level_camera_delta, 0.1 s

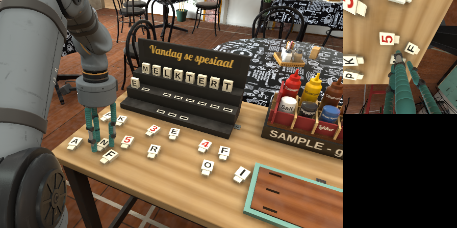R -206 489 536, -6 99 -14, 57 -8 -82, 44. Base. Camera 511, 0 58 81, 100 -1 0

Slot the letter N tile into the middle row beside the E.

R503498508483500508500
